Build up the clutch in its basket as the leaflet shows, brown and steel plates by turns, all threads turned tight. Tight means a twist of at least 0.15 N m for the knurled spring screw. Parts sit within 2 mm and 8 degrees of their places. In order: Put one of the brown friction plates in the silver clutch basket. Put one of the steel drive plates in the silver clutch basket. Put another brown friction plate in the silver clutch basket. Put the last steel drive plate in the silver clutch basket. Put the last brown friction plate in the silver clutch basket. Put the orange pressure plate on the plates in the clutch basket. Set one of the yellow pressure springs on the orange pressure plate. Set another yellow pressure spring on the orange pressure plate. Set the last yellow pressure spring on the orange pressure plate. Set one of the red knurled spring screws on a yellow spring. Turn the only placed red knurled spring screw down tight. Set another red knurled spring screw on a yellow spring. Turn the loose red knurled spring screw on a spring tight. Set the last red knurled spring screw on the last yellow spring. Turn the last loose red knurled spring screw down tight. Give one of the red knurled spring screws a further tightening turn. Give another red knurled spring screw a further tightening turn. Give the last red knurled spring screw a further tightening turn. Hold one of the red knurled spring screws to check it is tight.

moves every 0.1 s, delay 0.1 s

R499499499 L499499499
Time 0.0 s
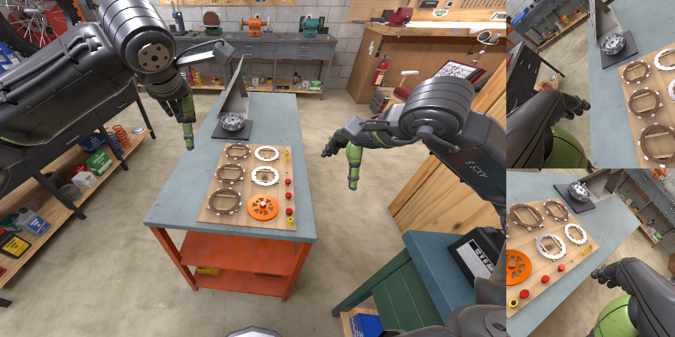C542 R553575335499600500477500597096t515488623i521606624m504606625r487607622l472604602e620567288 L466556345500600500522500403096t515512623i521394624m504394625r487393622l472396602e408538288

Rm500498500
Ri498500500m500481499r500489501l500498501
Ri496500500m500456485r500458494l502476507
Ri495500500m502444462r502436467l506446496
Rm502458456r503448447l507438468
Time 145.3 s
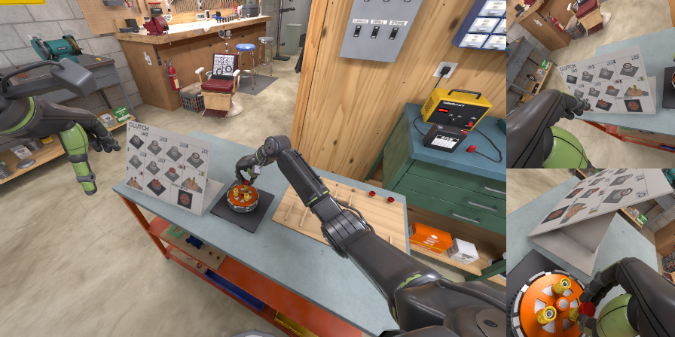C542 R496631377500600500412500547014t515532624i524559626m506563625r490543556l478542551e557603307 L433555315500600500522500403096t515512623i521394624m504394625r487393622l472396602e378539255

R501503499
hold
hold
R502499499500510500500t500511497i499493498m500492498
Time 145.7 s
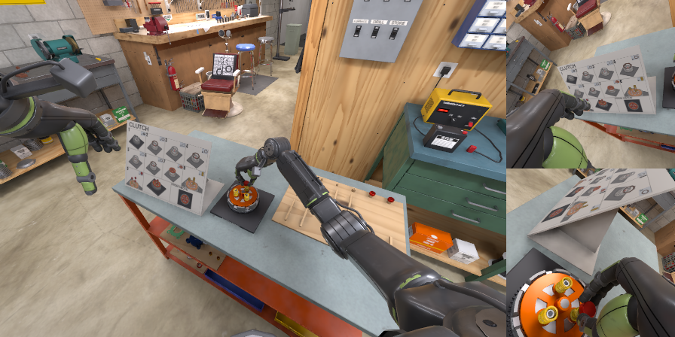C542 R496632377500600500412500547014t515533624i524560626m506564625r490543556l478542551e557603306 L433555315500600500522500403096t515512623i521394624m504394625r487393622l472396602e378539255

R501500499500523500500t501516495i498490497m500490497
R501500498500537500500t501517494i498490496m500489496
R501500499500548500500
R502501499500554500500i498490496
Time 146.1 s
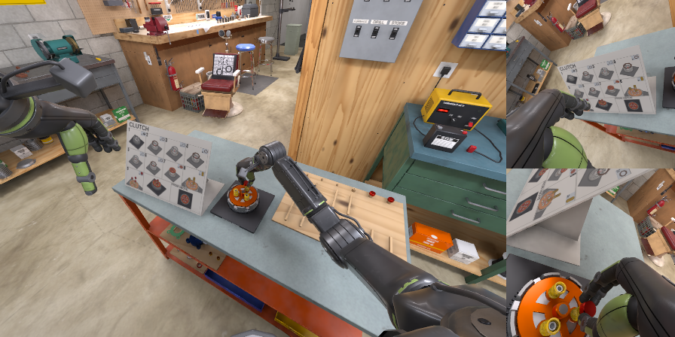C542 R495633377500600500437500578013t514534623i524559625m506565626r490543556l478542551e556607303 L433555315500600500522500403096t515512623i521394624m504394625r487393622l472396602e378539255

R502500499500555500500t503516495
R501500499499555499500e470494503
R501500499499555499500e470483511
R501500499499555499500e465476514
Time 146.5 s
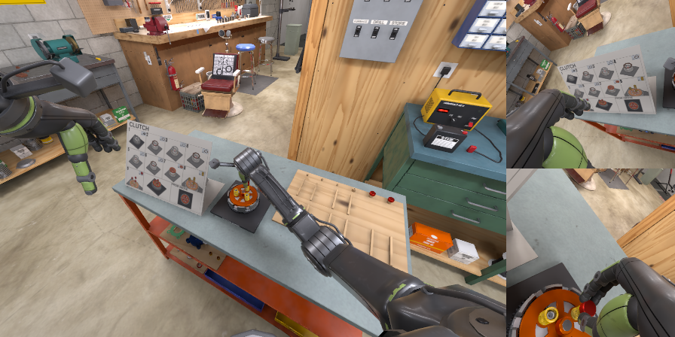C542 R495633378500600500513500599013t515534623i524559625m507565625r490543556l478542551e545610299 L433555315500600500522500403096t515512623i521394624m504394625r487393622l472396602e378539255

R501500498499553499500e465468518
R501500498500544499500e471465518
R501499498499532499500e477468514
R502499498499518500500
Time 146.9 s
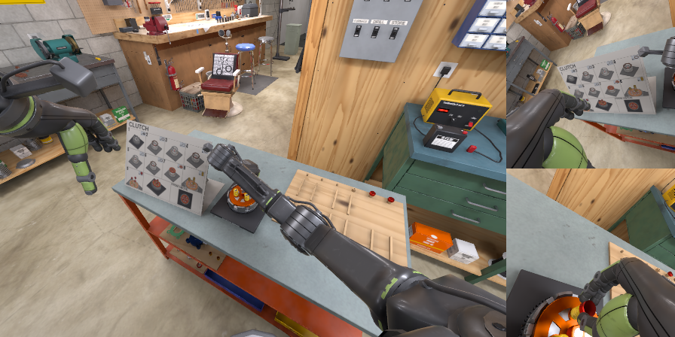C542 R495633378500600501574499567013t515534624i524560625m507565625r490543556l478542551e532598306 L433555315500600500522500403096t515512623i521394624m504394625r487393622l472396602e378539254

R502499497
hold
hold
R501499497499494500500t501512496i498492497m499491496e507500503
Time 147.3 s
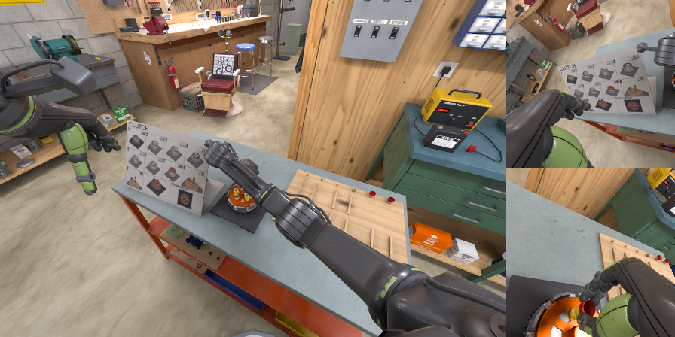C542 R495632378500600501581499559013t516534624i524559625m507564625r490543556l478542551e529594307 L433555315500600500522500403096t515512623i521394624m504394625r487393622l472396602e378539254

R501499497499486500500t500504499i499497499m500497499
R502499497500471500500t500499500i500501500m500501500e534512502
R502499497500457500500t499497500i500503500m501504500
R502499497500449500500t499496500i500503500
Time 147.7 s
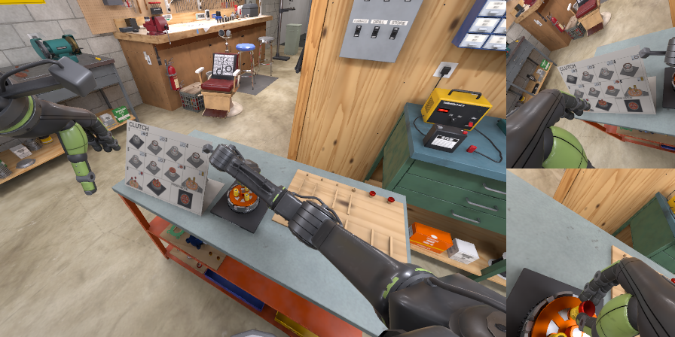C542 R496633378501600501559499581016t517532624i524562626m506565626r490543556l478542551e537597308 L433555315500600500522500403096t515512623i521394624m504394625r487393622l472396602e378539255

R502499498500448500500m500503500
R502499498500448500500t499499500m500499500
R502499498500448501500
R502499499500448501500
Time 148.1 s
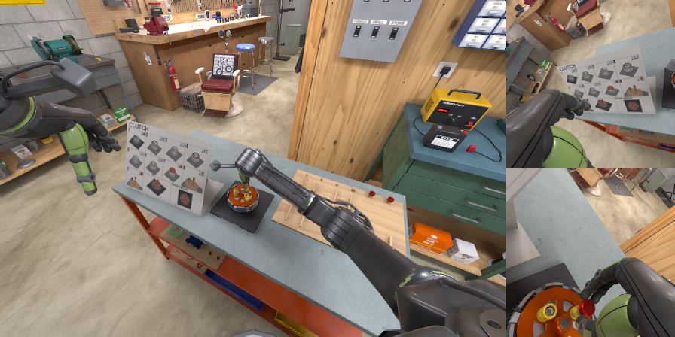C542 R495633377501600500488500599022t515529624i524564626m507567625r490543556l478542551e557601308 L433555315500600500522500403096t515512623i521394624m504394625r487393622l472396602e378539255

R502498499500449500500
R502497500500451500500
R501497501500452501500
R500498500500452501500e495478515
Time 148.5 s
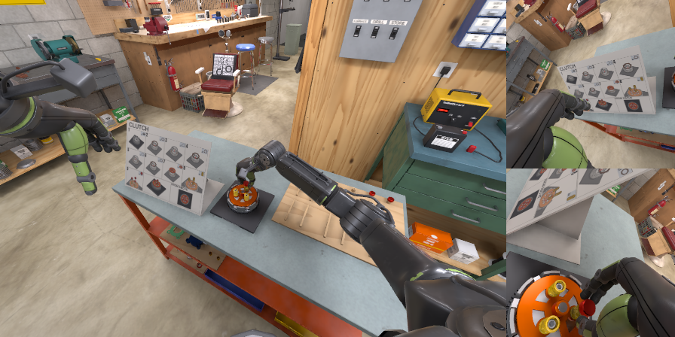C542 R496633377501600500424501565021t515530624i524564626m507567625r490543556l478542551e568597310 L433555315500600500522500403096t515512623i521394624m504394625r487393622l472396602e378539255

R500498500500453501500
R501497500500458501500t500499500i500502500r500499502l500500502
R500498499500464501500r500498506l501498505
R500499499500469500500t500498501r500498504l500498503
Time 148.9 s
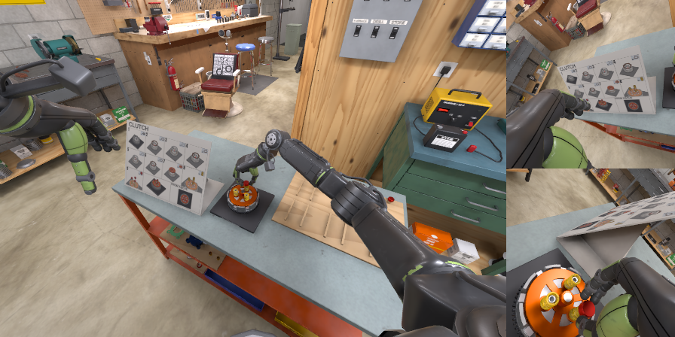C542 R496632378500600500400500506021t515529624i524565626m507566625r490543557l478542552e562588316 L433555315500600500522500403096t515512623i521394624m504394625r487393622l472396602e378539255

R500499499500474500500r500498506l501498505
R501498498501484500500t500499500r500499505l500499504
Rl501499504
hold
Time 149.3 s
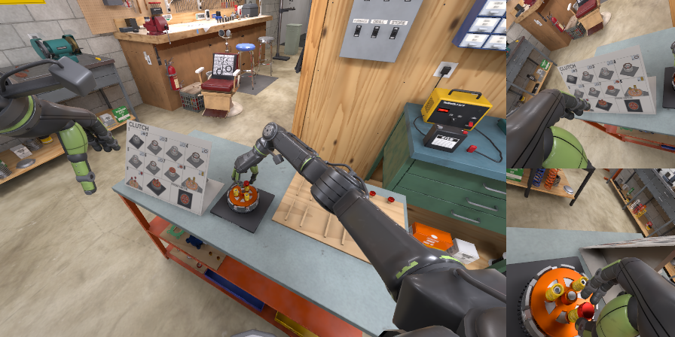C542 R496632378499600500403499475024t515527624i524566626m507566625r490540564l478539558e549580319 L433555315500600500522500403096t515512623i521394624m504394625r487393622l472396602e378539254

Rr500500501
hold
Rt500501500i499496500m500497500r500500501
R500499499500501500500t500504500i499494500m500495500
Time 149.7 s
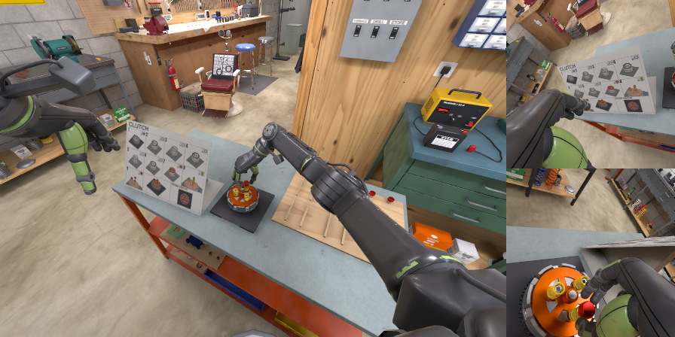C542 R496632378500600500403500475024t515528624i524566626m507566625r490540565l479539559e549580319 L433555315500600500522500403096t515512623i521394624m504394625r487393622l472396602e378539255

R500499498500502500500i500494500m500495500
R501498498500505500500i500493500m500495500
R502498498500509500500t500499500i500493500m500499500
R502499499500520500500t500502499i500498499m499498499e526513494
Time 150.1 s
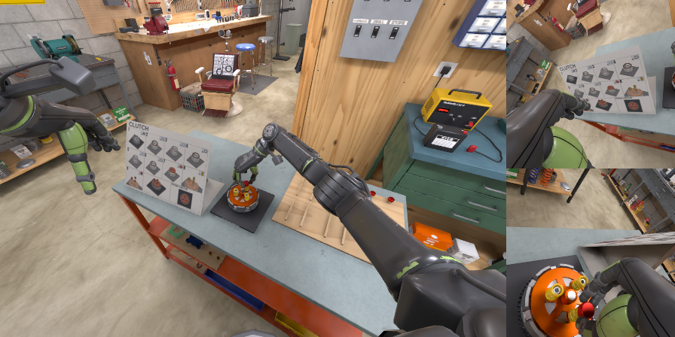C542 R496632378500600500402500480017t515529625i524560626m507562626r490540566l479539559e551581319 L433555315500600500522500403096t515512623i521394624m504394625r487393622l472396602e378539254

R502499499500532500500t501510498i499495498m499495498r500500499l500500499
R502499499501539501500t502518495i498493496m499492496r500500497l500500498
R502498499501542501500t503521493i498490496m500489495l501500497
R501497499500543501500t503519494r500500497e520516488
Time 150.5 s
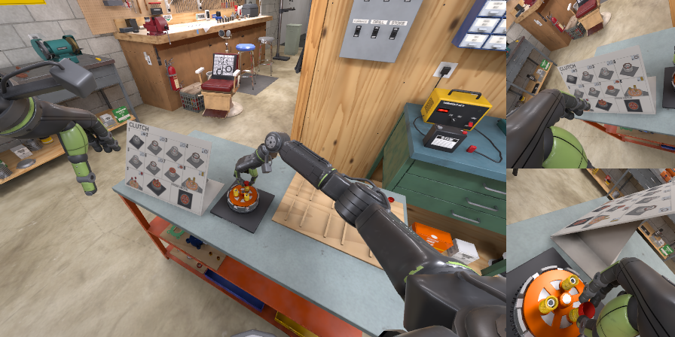C542 R496633377501600500404501527014t514531624i524559626m506562626r490540564l479539558e564588315 L433555315500600500522500403096t515512623i521394624m504394625r487393622l472396602e378539254

R501498498500544501500i498489496m499488495r500500497l501501497
R500498498500545501500m499487495
R500498497500546501500i497489496r500500497l500500498
R500498497499550500500r499500497l500500498
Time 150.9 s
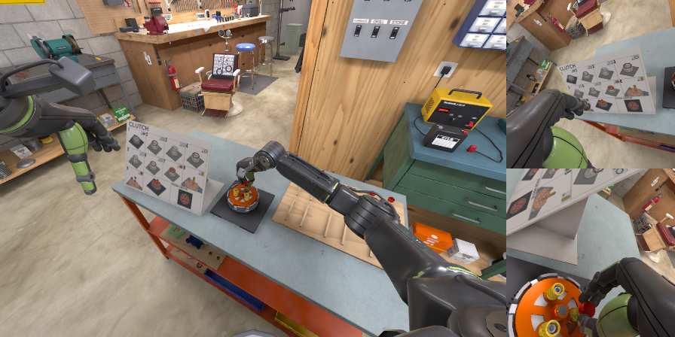C542 R496633377500600500440500580013t515532624i525558626m506563626r491540561l479540555e570594311 L433555315500600500522500403096t515512623i521394624m504394625r487393622l472396602e378539254

R500499498499554500500
R500499498499555500500m499486494r500501497l500501498
R501499498499556500500e450498502
R501499498498556499500
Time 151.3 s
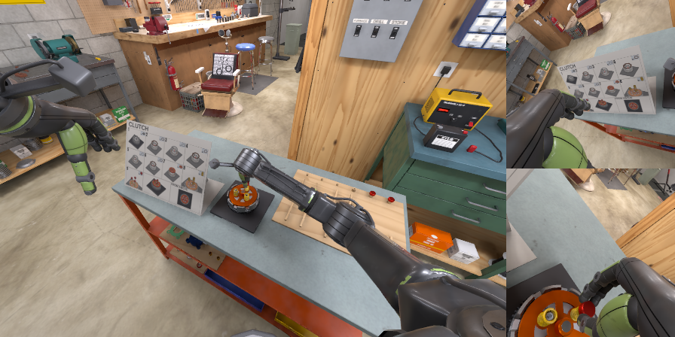C542 R495633378499600501514499599013t515533624i524559626m506563626r490541558l479540552e558599309 L433555315500600500522500403096t515512623i521394624m504394625r487393622l472396602e378539254

R501499498498553499500
R501499497499543499500r499501499l500501499
R501499496499531499500e465481503
R501499496498517499500e480484504
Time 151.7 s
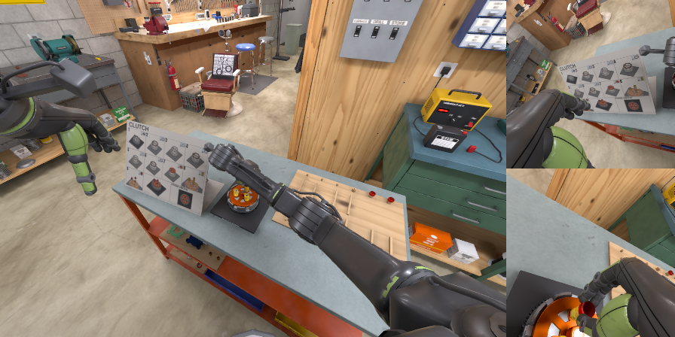C542 R496633378500600501574499567013t515532624i524559626m506562626r490542557l479541551e537595310 L433556315500600500522500403096t515512623i521394624m504394625r487393622l472396602e378539254

hold
hold
R500499496499499500500t501517495m500488495r500501500l500501500
R500499496499494500500t500508498i499494498m500494498
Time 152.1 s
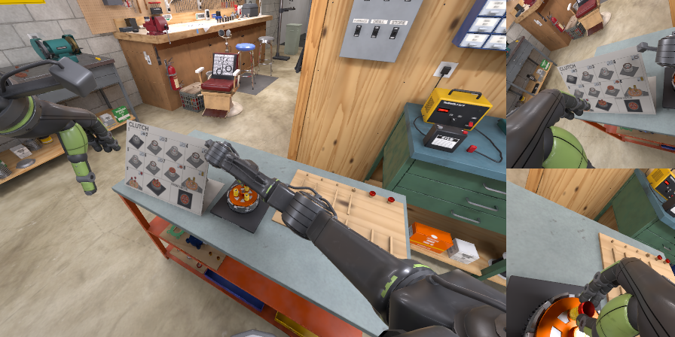C542 R496632378500600501581499559013t516532624i524559626m506562626r490542556l478541551e533591311 L433555315500600500522500403096t515512623i521394624m504394625r487393622l472396602e378539254

R500499496499486500500t500499500i500501500m500501500r500499500l500499500
R500499496499471500500t500498500i500502500m499503500r500499500l500499500
R501499496499457500500t500496500i500504500m500504500
R501499497500450500500t500496500m500503500e551510500
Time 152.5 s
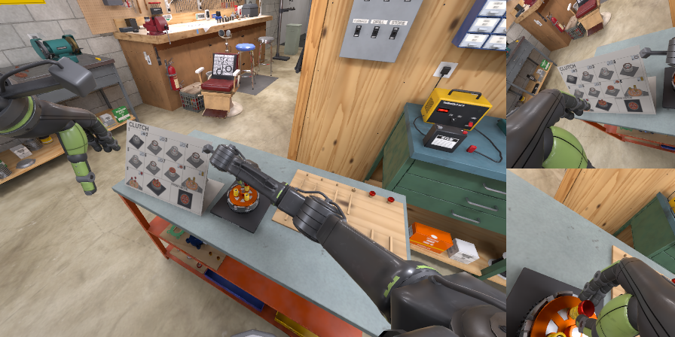C542 R496633378500600500559499581018t516530624i525563626m506565626r490541556l478541551e540595311 L433555315500600500522500403096t515512623i521394624m504394625r487393622l472396602e378539254

R501499498500449500500t500498500
R502499498500449500500
R502499498500449501500
R502498499500449501500
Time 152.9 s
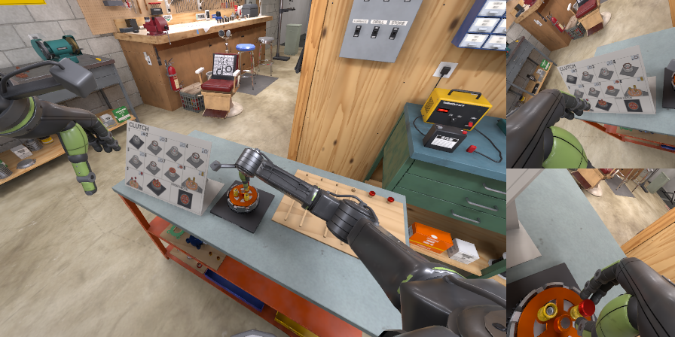C542 R496633377501600500487500599023t516528624i525564626m506567626r490541556l478541551e560597311 L433555315500600500522500403096t515512623i521394624m504394625r487393622l472396602e378539255

R502498500500450500500
R502498501501453500500m500500499
R502498501500456501500e505482509
R502499501500458501500i499503500r500500501l501500501
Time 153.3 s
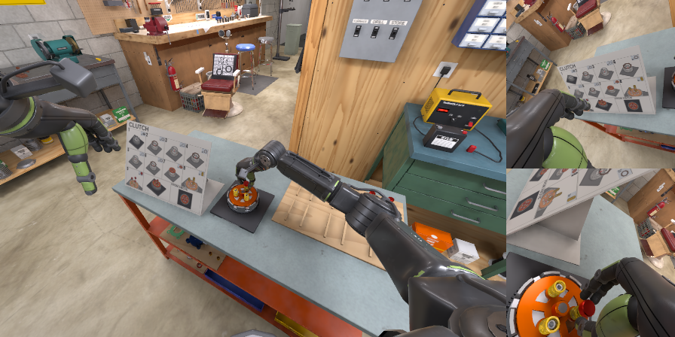C542 R496633377501600500424500565023t516528624i525564626m506567626r490541556l478541551e571593312 L433555315500600500522500403096t515512623i521394624m504394625r487393622l472396602e378539255

R502499502500458500500r500500503l501499502
R501499500500459500500t499500500m500499500r500500504l501498503
R500498500500463500500i500500499r500499502l501499505
R500499499500468500500r500499505l500499503
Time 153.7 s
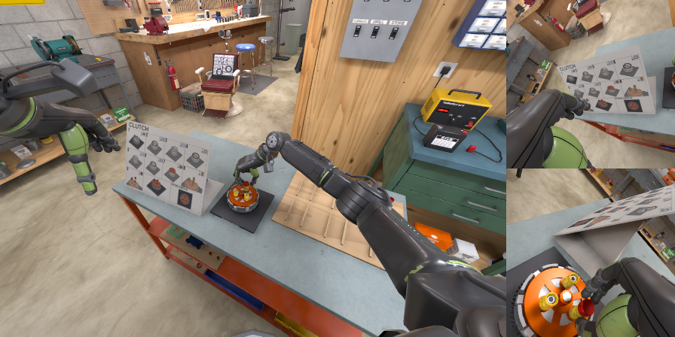C542 R496633378500600500401500511024t515528624i524567626m506567625r490541559l479540554e565587316 L433556315500600500522500403096t515512623i521394624m504394625r487393622l472396602e378539254

R500500498500470499500l500500502
R501499498500479500500r500500504l500500502
Rr500500502
Rr500500502
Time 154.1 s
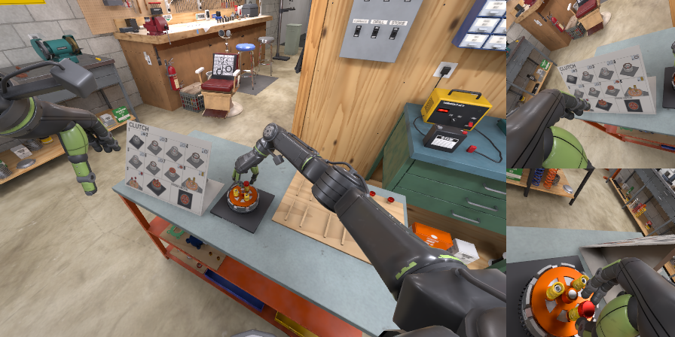C542 R496632378499600500403499475024t515528624i524566625m506566625r490540564l478539557e550579320 L433556315500600500522500403096t515512623i521394624m504394625r487393622l472396602e378539254

Rr500500502l500500502
R502499498
hold
Rt500505500i500496500m500495500l501500501
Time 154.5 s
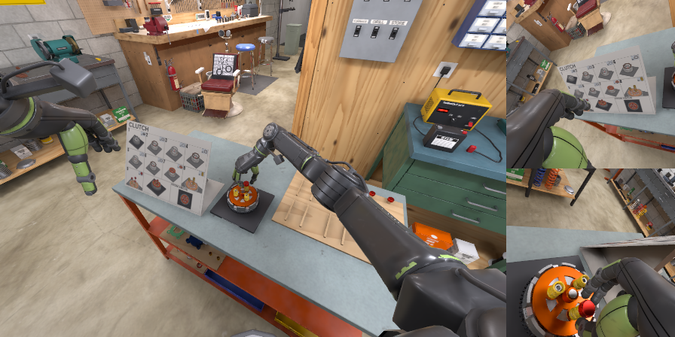C542 R496632378499600500403499475024t515528624i524566625m506566625r490540566l478539559e549579320 L433555315500600500522500403096t515512623i521394624m504394625r487393622l472396602e378539254

R501499498500501500500
R501499498500504500500i500496500m500495500
R501499498500508500500t500499500i500496500m500500499
R502499499500515500500i500496501e523509497
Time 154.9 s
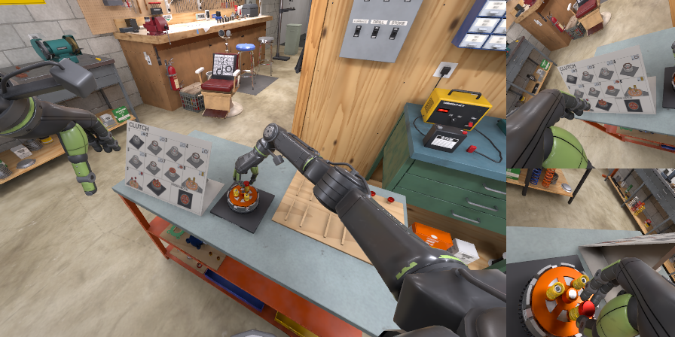C542 R496633378500600500402500479017t515530625i524562625m506563626r490540566l479539560e551579320 L433555315500600500522500403096t515512623i521394624m504394625r487393622l472396602e378539254

R502498499501527500500i500496501
R502498499501536500500t501506499i499498499m500497499
R501498499500541501500t501514496i498495497m500493498r500500497l500500498
R501498499500542502500t502520494i498492496m500489497e525513489
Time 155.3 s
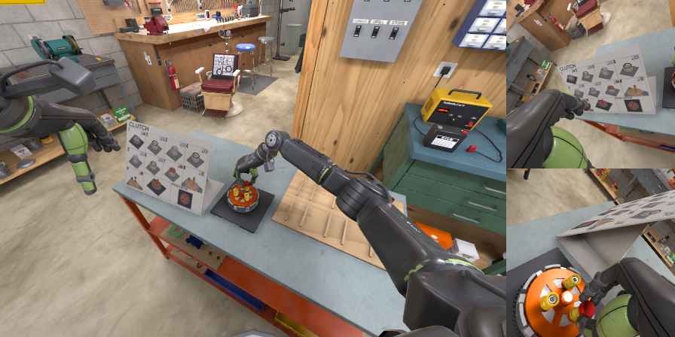C542 R496633377501600500402501521016t515531624i524561626m506564625r490540566l479539560e564585317 L433555315500600500522500403096t515512623i521394624m504394625r487393622l472396602e378539255

R501497499501542501500i498491496m500489496r500500497l501500497
R500497499501543501500r500500497l501501497
R500497499500544501500m499488495r500500497
R500498498500546501500r500500497l500500498
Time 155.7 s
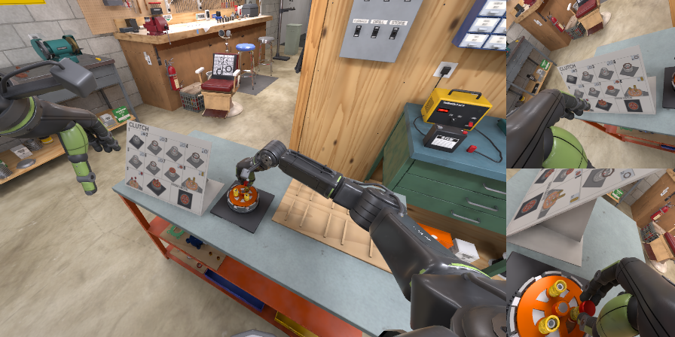C542 R496633377500600500433500575014t515534624i524561625m506564625r490540562l479540556e573590313 L433555315500600500522500403096t515512623i521394624m504394625r487393622l472396602e378539254

R500498498499551500500t501516494r500500497l500500498
R500498499499554500500
R500498499500556500500i498490497r500501497l500501498
R501498499500556500500e448498503
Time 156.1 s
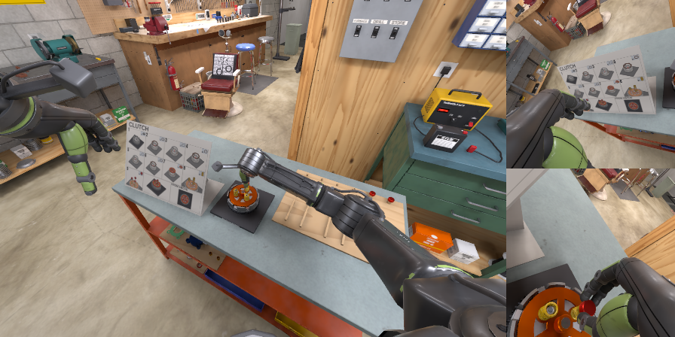C542 R496633377500600500502500600013t515534624i524561625m505564625r490540559l479540554e563595312 L433555315500600500522500403096t515512623i521394624m504394625r487393622l472396602e378539254

R501498499499555500500
R501498499499549499500r499501499l500501498
R502498498499539499500
R502498497499525499500
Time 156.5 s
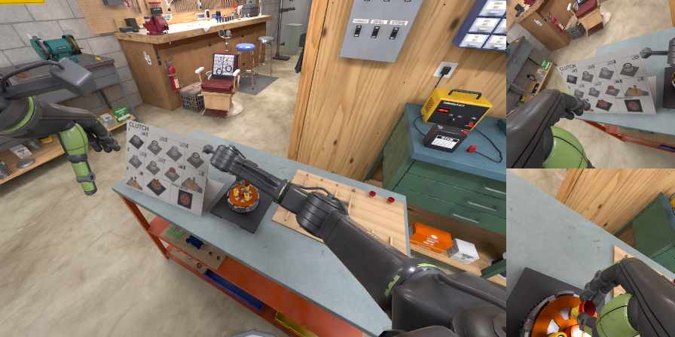C542 R496633378500600501570499571013t516534624i524561625m505564625r490541557l478541552e541593312 L433555315500600500522500403096t515512623i521394624m504394625r487393622l472396602e378539254

R502498497499511499500t500516494r500501499
R502498497499503500500
hold
hold
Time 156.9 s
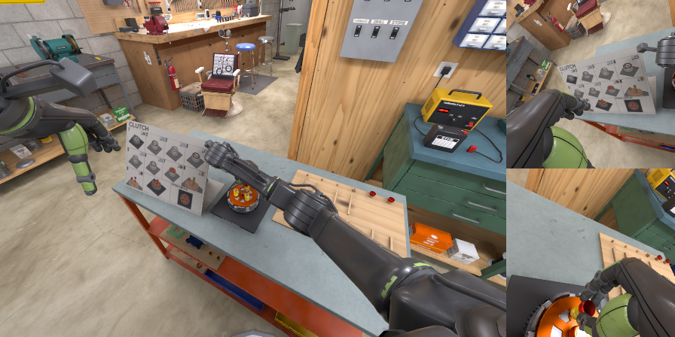C542 R496633378500600501581499559013t516534624i524561625m505563625r490542556l478542551e534590311 L433555315500600500522500403096t515512623i521394624m504394625r487393622l472396602e378539254

R502498496499494500500t499508498i499495499m500494498
R501498496499486500500t500501500i500500501m500500501
R502498497499471500500t500498500i500502500m500502500e532508503
R502498497500456500500t499496499i500503499m500503499
